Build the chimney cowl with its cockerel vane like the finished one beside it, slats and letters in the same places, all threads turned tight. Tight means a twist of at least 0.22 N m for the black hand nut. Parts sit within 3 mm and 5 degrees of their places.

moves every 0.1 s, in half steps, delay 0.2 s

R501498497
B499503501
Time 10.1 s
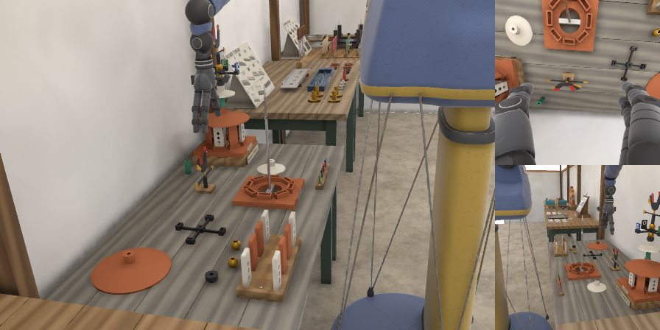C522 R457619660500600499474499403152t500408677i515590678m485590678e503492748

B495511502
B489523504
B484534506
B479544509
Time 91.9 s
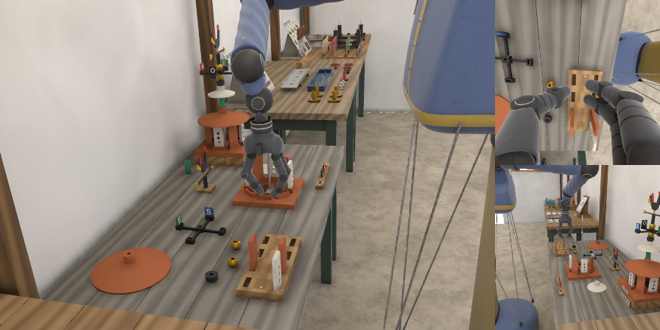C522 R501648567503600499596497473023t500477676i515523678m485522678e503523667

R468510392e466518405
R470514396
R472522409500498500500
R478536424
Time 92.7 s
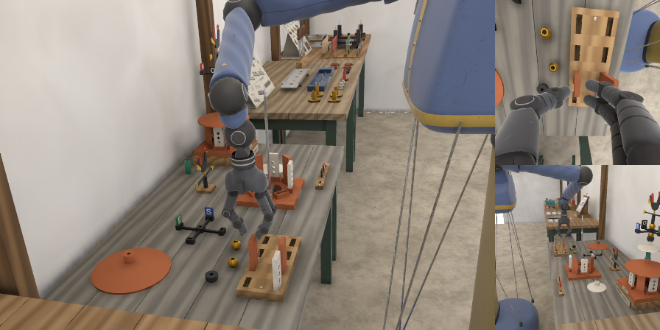C522 R490661534505600499596495474023t500477676i515523678m485522678e494535633

R503518501
hold
R501498497
R501498497
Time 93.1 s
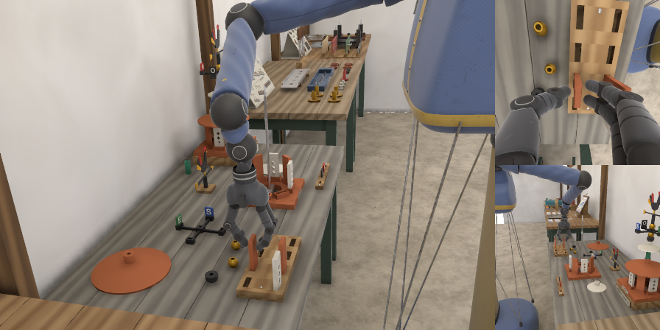C522 R491667534504600499597496474023t500477676i515523678m485522678e495539633

Rt500503500i500497500m500498500
Rt500504500i500496500m500496500
Rt500504500i500496500
Rt500504500i500496500m500496500
Rt500504500i500496500m500496500
Rt500504500i500496500m500496500
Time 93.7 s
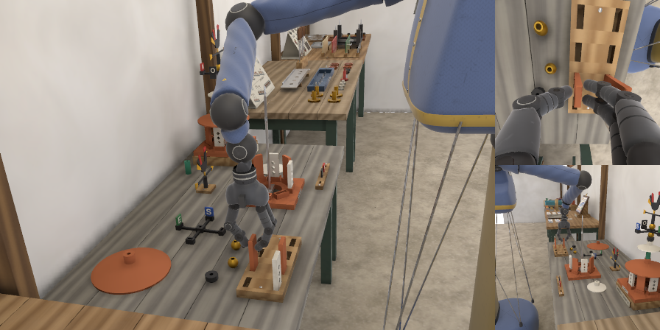C522 R490667534504600498597496474017t500480676i515519678m485519678e495539633

Rt500504500i500495500m500496500
Rt500499500i500499500m500499500
Rt500506497i500496498m500496498
Rt500513494i500491496m500491496
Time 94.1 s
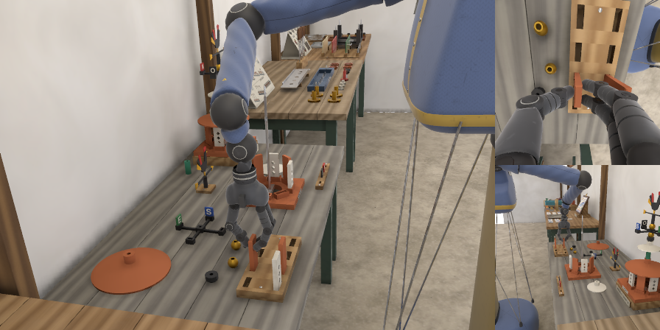C522 R490667534504600498597496474009t500484677i515516678m485516678e495539633

Rt500519491i500486494m500487494
Rt500518492m500487495
hold
hold
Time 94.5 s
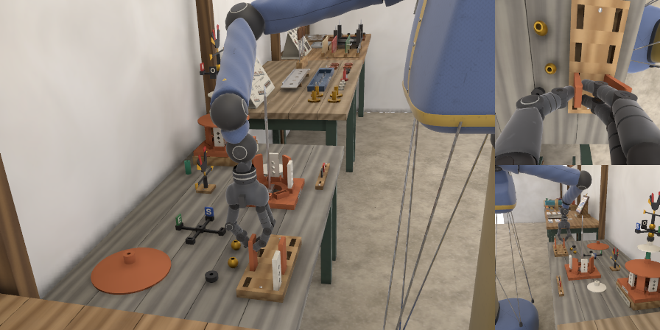C522 R490667534504600498597496474006t500486675i515514677m485514677e495539633

R501482497
R502466499e496474509
R500444504500498500500e494458514
R501432515500494500500
R498438544500486500500
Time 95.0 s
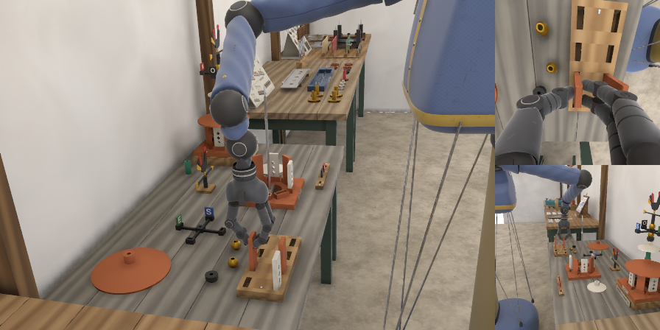C522 R490664534504600498597496474006t500486675i515514677m485515677e494536634

R500456577502478499500
R497470601501476497500
R499480609499478498500e529466598
R498486612499480498500
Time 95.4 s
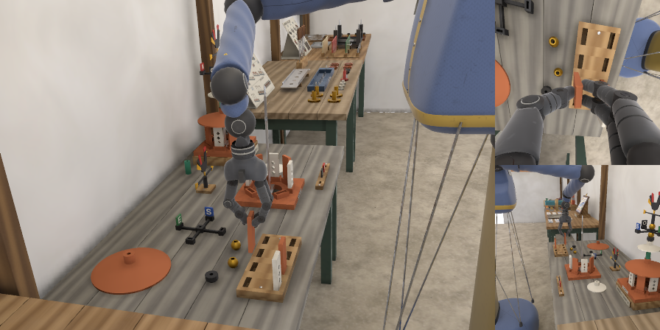C522 R490652543503600499599496483006t500486675i515514677m485515677e495527643

R500488611502480499500
R497490610502480499500
R497492610502480499500
R499494614502480499500e548476586
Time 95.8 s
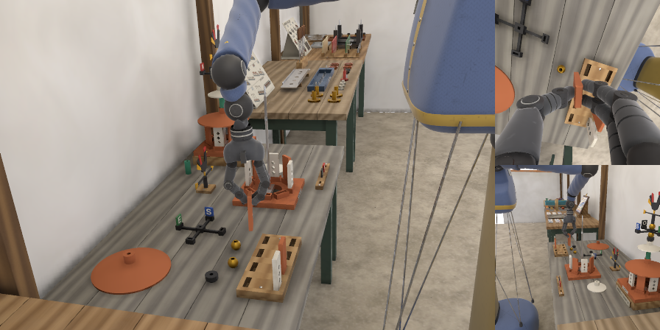C522 R489649567504600499600496499006t500486675i515514677m485515677e502520664

R498492612502482499500e550474582
R496492613502482499500e553474583
R498494612502482499500e555476577
R500494611502480499500e558480576
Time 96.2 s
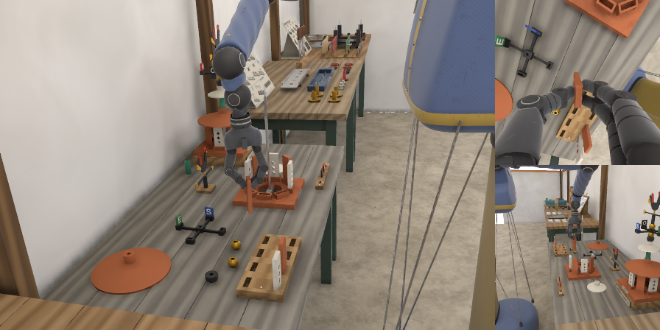C522 R489648591505600500599495513006t500486675i515514677m485515677e512514683

R497490610502480499500e562480571
R500498611502480499500e561488567
R498498612500480500500e561484565
R503508612500478500500e562494562
